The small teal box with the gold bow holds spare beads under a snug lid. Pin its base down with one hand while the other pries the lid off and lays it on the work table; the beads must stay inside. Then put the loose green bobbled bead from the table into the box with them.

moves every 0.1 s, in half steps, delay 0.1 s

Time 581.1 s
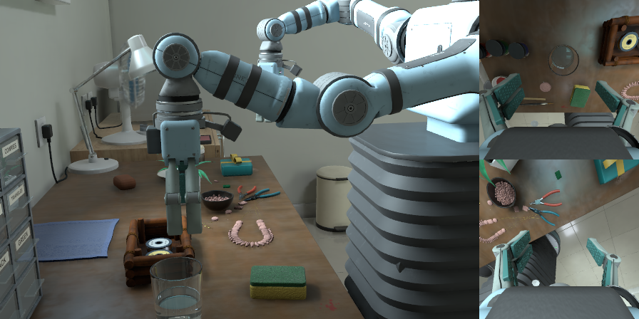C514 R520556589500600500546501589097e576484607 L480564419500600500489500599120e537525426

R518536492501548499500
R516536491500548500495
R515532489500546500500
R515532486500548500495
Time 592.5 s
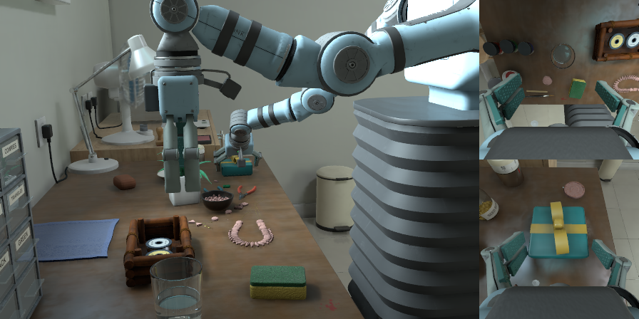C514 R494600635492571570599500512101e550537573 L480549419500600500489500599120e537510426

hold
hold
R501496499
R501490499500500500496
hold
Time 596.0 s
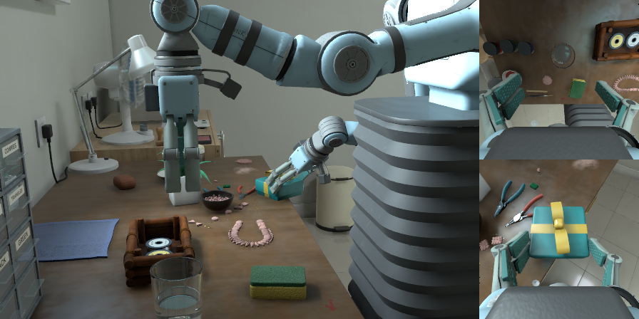C514 R530598577450571550570500571099e617556562 L480549419500600500489500599120e537510426

R508500515500436500500
R508500515500438500500
R507502517500438500500
R505500515500440500500
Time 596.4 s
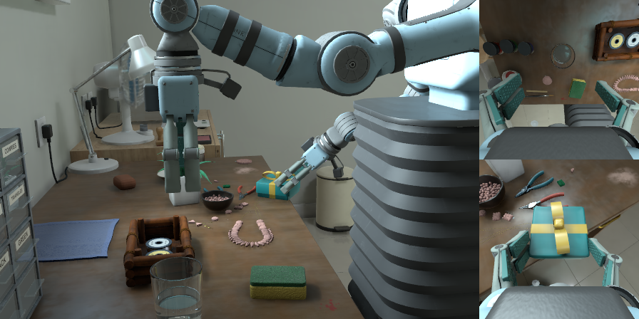C514 R531598580432570522531500595099e621536590 L480549419500600500489500599120e537510426

R505500507500442497500
R506500487500448497500
R507500466501460499500
R507498447500474500500
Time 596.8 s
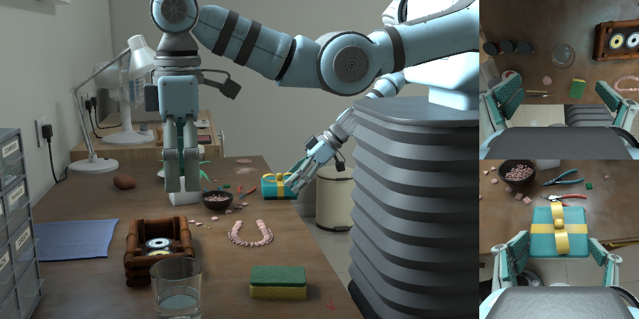C514 R532599578430571495493500600099e615521602 L480549419500600500489500599120e537510426

R508498437500486500500
R509498430500488500500
R507498429497486500500 L500502500501500501487
R506500436497478500500 L499512510507504507500
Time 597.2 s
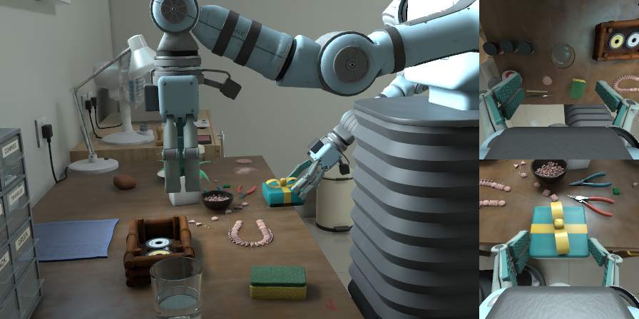C514 R534598564430570489483499599099e622530594 L480549419500600501489499599118e537511426

R505500440499470499500 L500526524516508512461
R505500446499466499500 L508542542527512518500
R503500452499462499500 L517552556535516523460
R502500459499462499500 L536554562538520521468
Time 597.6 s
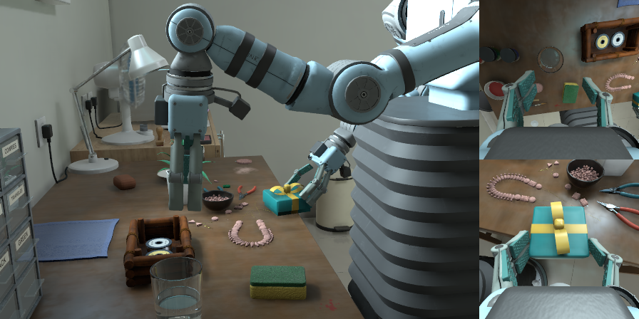C514 R535599552435571472460499592099e623534591 L482557428488597519499481598062e544526424

R502498462499462499500 L552554565539522516465
R501498460499460499500 L566552564539522511500
R499498462499458499500 L573548557536520505466
R499500462499456499500 L580546555535520499500
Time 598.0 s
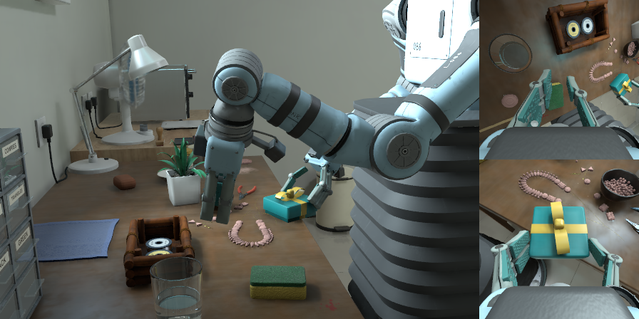C514 R535598544446571454435500576099e618536592 L495568441483588545516457589017e558544422

R498500460500454500500 L582544549534518495483
R496500456501448499500 L586542545532516491500
R494498452500444497500 L590540543530514487500
R494498449499444499500 L594536541532514485500
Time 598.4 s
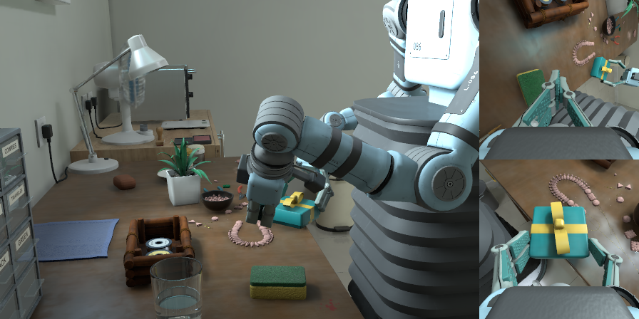C514 R534599535466571438412500548099e609543587 L513577451493576565522438575000e573554421

R496498448499446499500 L594532539533512481500
R497498444500448500500 L594528536533510478500
R495496437500450500500 L598526534533510478500
R496498429501454499500 L599520530534508477500
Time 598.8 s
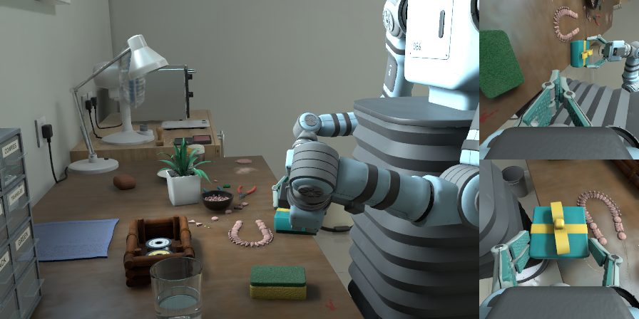C514 R533599523492570429401499511099e597554574 L533583459507559580518420557000e588559420

R497498425501462499500 L594518527533506478500
R500496422501474499500 L572532524524504482500
R503498422500484500500 L548550521516502488500
R503498430500492500500 L524562518508502494500
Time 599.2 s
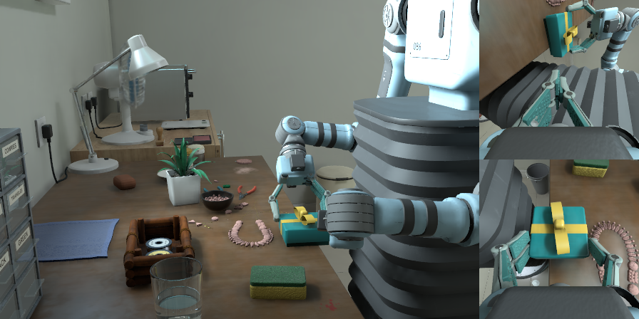C514 R533598506507571430401500490099e588561555 L549590465515542590508409541000e600562421

R504498439 L511568518
R503498454 L502560518
R503498470 L502546518
R502498486 L502530513
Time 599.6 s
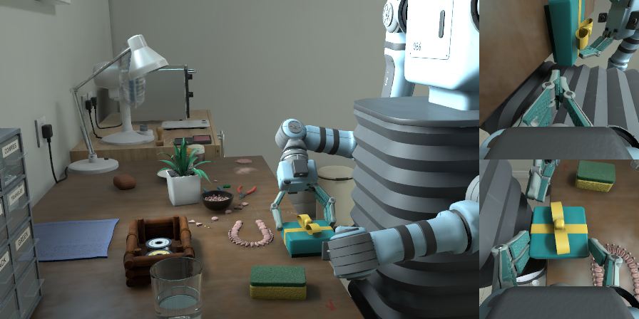C514 R533598496508571430401500488099e588563543 L550603469517539590508408539000e598562425

L502516510
L502506504
hold
hold
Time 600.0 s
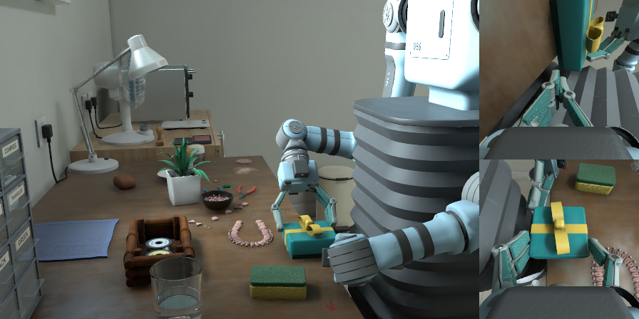C514 R533598495508571430401500488099e588563543 L551605470516541590508409540000e598562427

hold
R500500500 L500500503
L499500507
L499500510
L499500510
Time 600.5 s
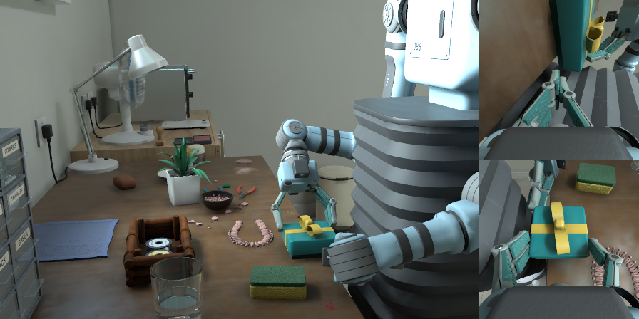C514 R533598495508571430401500488099e588563543 L551605471516541590508409540000e598562427

L499500510
L499500510
L500500508
L500500506
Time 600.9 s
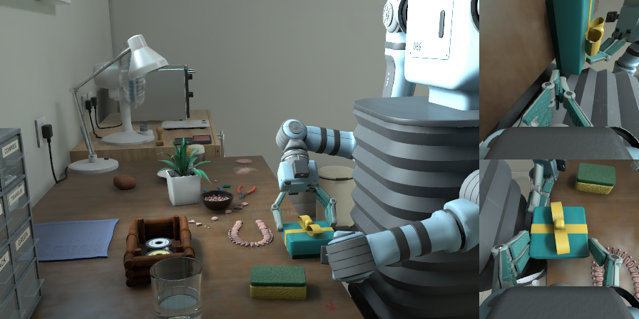C514 R533598495508571430401500488099e588563543 L550605473516541590508409540000e598563429

L500500506
L499500507
L499498507
L501500499
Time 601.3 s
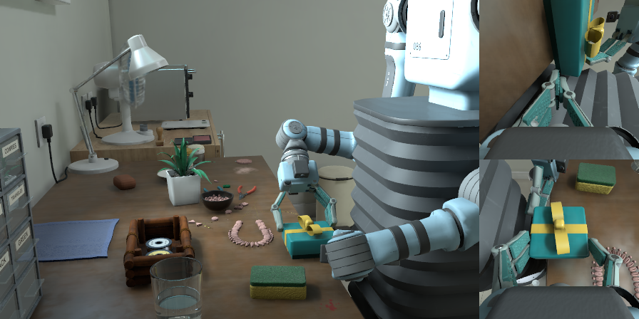C514 R533598495508571430401500488099e588563543 L550605474516541590508409540000e598563430

L500500497
hold
hold
hold
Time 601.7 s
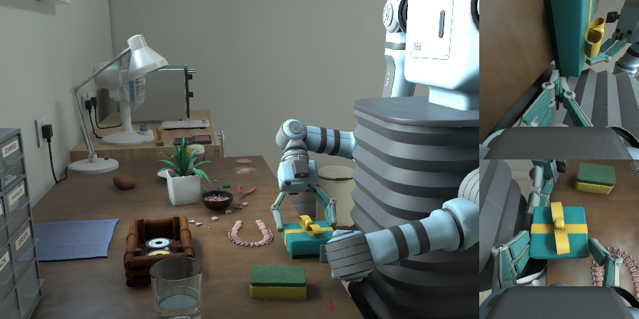C514 R533598495508571430401500488099e588563543 L550605474516541590508409540000e597563430

hold
R500494500
R500488500
R500482500
R500478500 L501498501
R500474500
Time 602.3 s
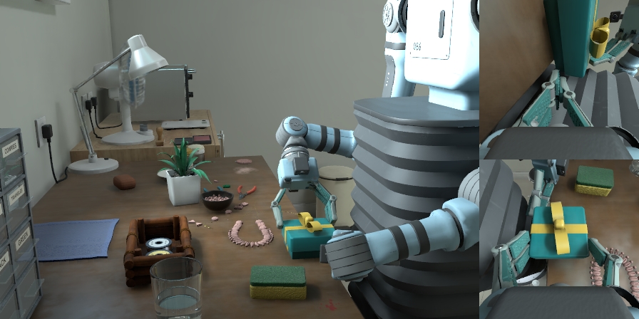C514 R533595495508571430401500489099e588563543 L550605474516541590508409540000e598563430

R497472497
R481476488
R462482479
R439492469
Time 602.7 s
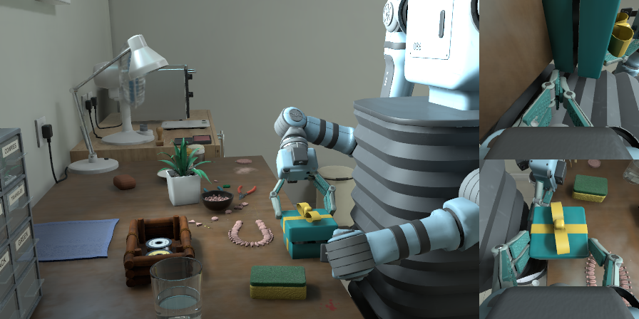C514 R531590494508571430401500488099e582562540 L551605474516541590508409540000e598563430

R421502462
R414504458
R416504459 L499500501
R418504459
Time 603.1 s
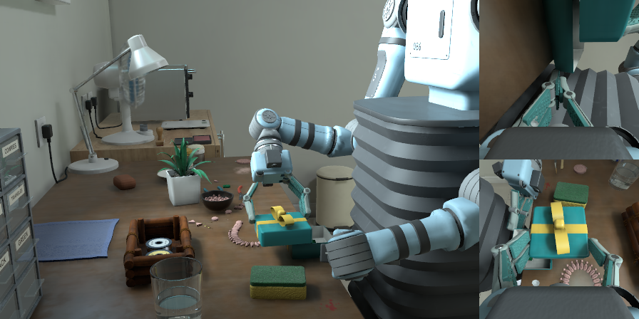C514 R514590485510570430401501487099e565557532 L550605474516541590508409540000e598563430

R426508463
R449522476
R472536489
R490540499
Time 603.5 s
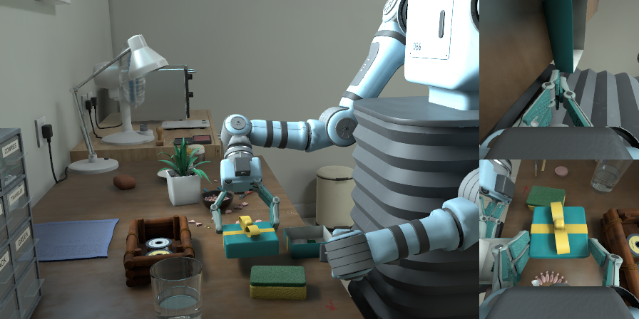C514 R501594479510571430401501487099e554550529 L550605474516541590508409540000e598563430

R499538501
R500528503
R500516503501500501513
hold
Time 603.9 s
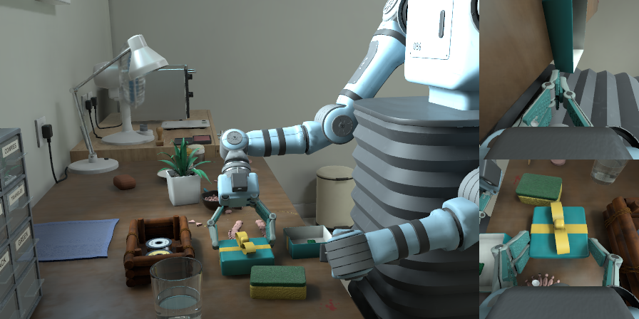C514 R500601479508571430401500488099e554550529 L550605474516541590508409540000e598563430

R500502500
hold
hold
hold
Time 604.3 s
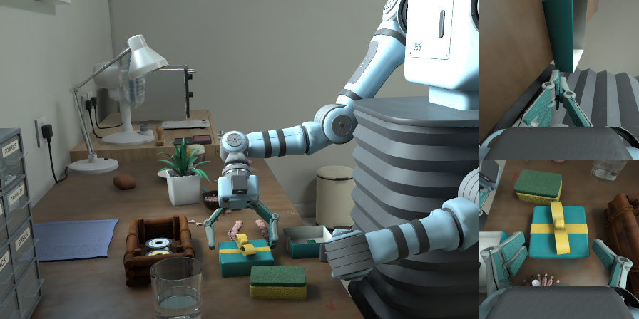C514 R500601479508571430401500488112e554550529 L550605474516541590508409540000e598563430

R500484500 L503500494
R501466501 L502496486
R504450501 L500484479
R513446504 L501470474
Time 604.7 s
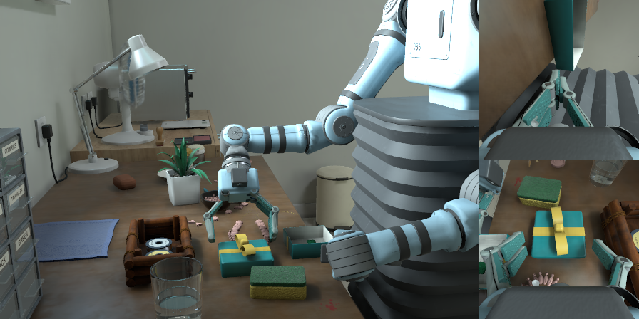C514 R500595479508571430401499488112e555551529 L550604472516541590508409540000e598563428

R536458516 L501452472
R563478532499500499500 L498436469500500500510
R580496539 L494428468
R587502543 L490426467503500500530
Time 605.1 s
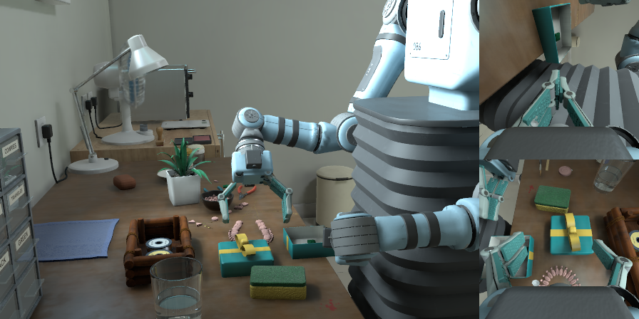C514 R511589485507571430401499490112e567557532 L550591465516542589508409541009e600562421

R592504547 L487422464
R592504544 L483416458504502498523
R576504535 L483416458
R555504525 L482420460503500500522
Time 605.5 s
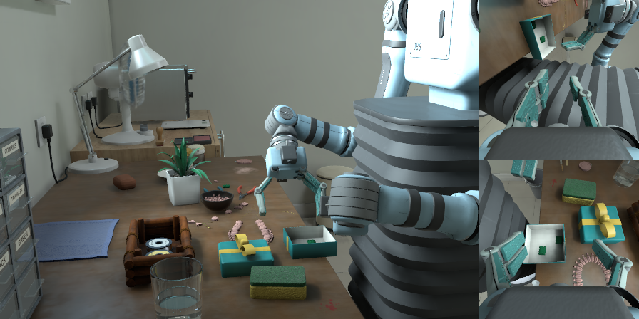C514 R529590494506571430401499490112e584562541 L547574456516542590508409541049e597559411

R532504515 L485432465
L489448474
L494472486
L497490497
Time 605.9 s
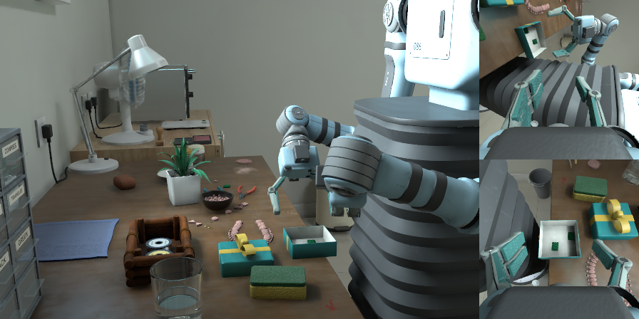C514 R533590496508571430401500489112e587563544 L544563451516541590508409541060e593555403

hold
hold
R500512500500498500497
R499526499500498500494
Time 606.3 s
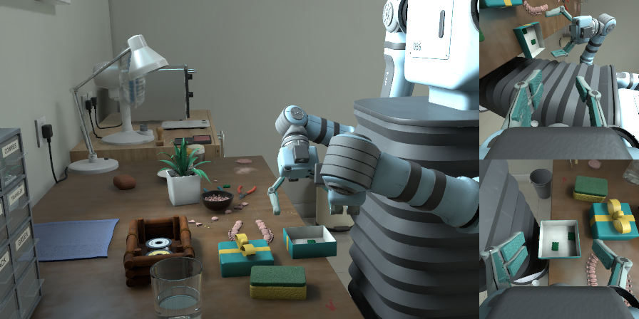C514 R533591496508571430401500488110e587563544 L544563451516541590507409540060e593555403

R500536497500498500500
R500540497
R500538500
R501526501
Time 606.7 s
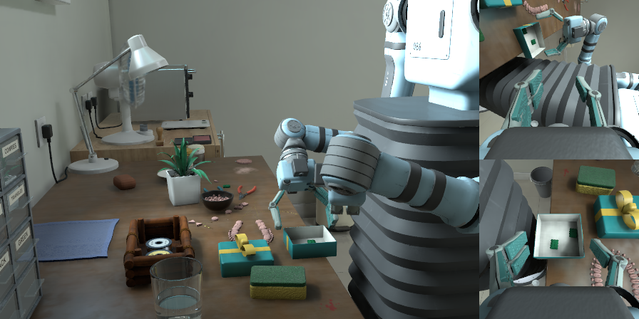C514 R533599495509571430401500487106e587563543 L544563451516541590507409540060e593555403

R501514501
R500504500501500501497
R500500500
R500500500500500500485
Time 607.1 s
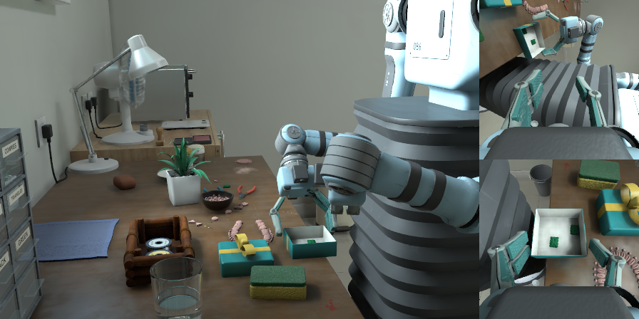C514 R533601495509571430401500487103e588563542 L544563451516541590507409540060e593555403

hold
hold
hold
R500498500
R500492500
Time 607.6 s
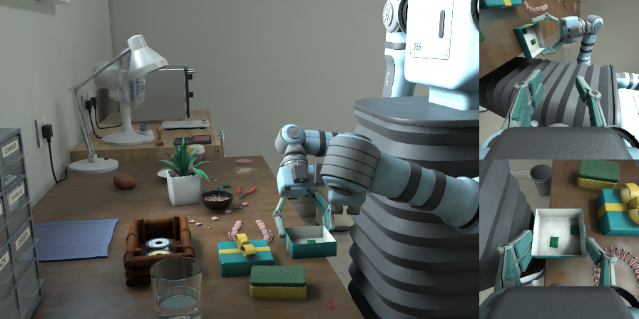C514 R533601495509571430401500487090e588563543 L544563451516541590507409540060e593555403

R500484500
R500476500
R500472500
R500482500
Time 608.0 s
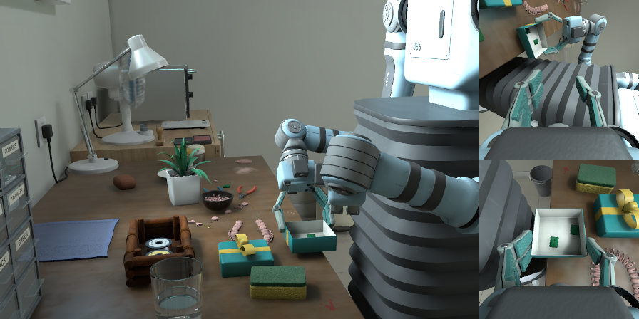C514 R533596495509571430401500487090e587563543 L544563451516541590507409540060e593555403

hold
hold
hold
R498500514500510500500
R492500530500524500500
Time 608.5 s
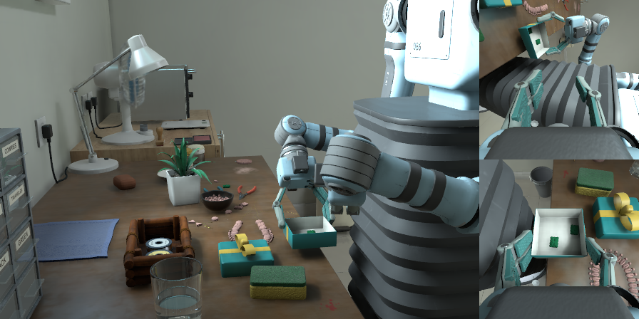C514 R533596495508571430401500488090e588563544 L544563451516541590507409540060e593555403

R487500547500536500500
R486500560500546500500
R487500566499550501500
R487500566499552501500
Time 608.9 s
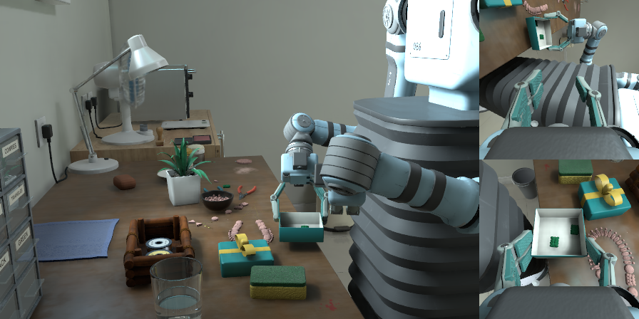C514 R530596506488571431401500517090e597561559 L544563451516540590507409540060e593555403

R487500569500554500500
R487500569500552500500
R490500569499550501500
R491500570500550503500
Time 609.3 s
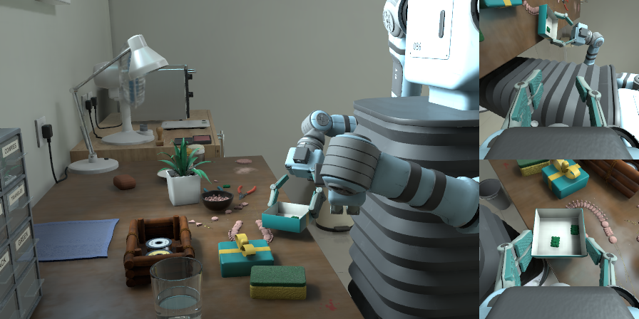C514 R527596521463571440415500553090e608554573 L544563451516540590507409540060e593555403

R494500570501548501500
R494500570501546501500
R494500570501544501500
R493500568501542501500
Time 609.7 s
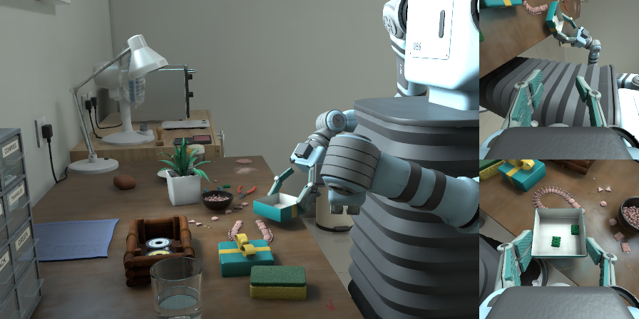C514 R526596536445571456438500579090e614546583 L544563451516540590507409540060e593555403

R493500568501542501500
R491500567501542501500
R491500564501540501500
R490500566501540501500
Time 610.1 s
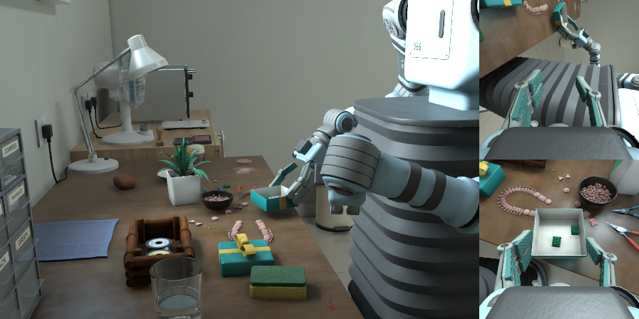C514 R524595551434571475464501593090e616540589 L544563451516541590507409540060e593555403

R487500569501542501500
R483500570503546500500
R481500572503548500500
R479500572501548501500
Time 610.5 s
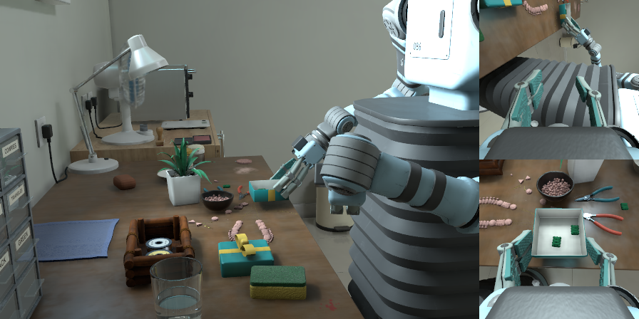C514 R521595565430571496495501600090e615539591 L544563451516541590507409540060e593555403

R476500572503548503500
R473500575504550501500
R470500575503550500500
R472500574501550501500
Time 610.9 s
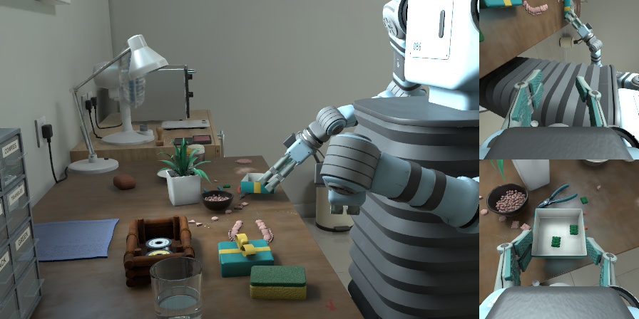C514 R516595581433571521530500595090e609542589 L544563451516541590508409540060e593555403

R469498574501550501500
R469498574503550500500
R469498574503550500500
R467498576503550500500
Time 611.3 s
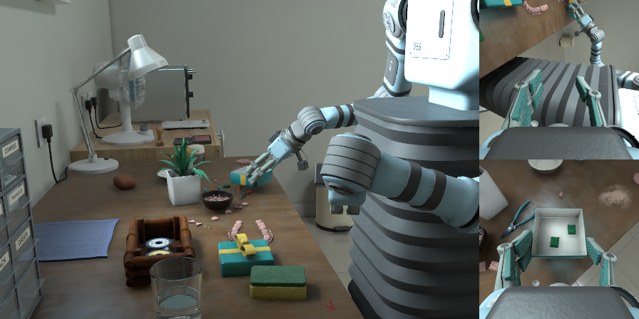C514 R509596596444571543562500579090e598547585 L544563451516541590507409540060e593555403

R469498577501548501500
R469498577501548501500
R469498577501548499500
R470498573501546499500
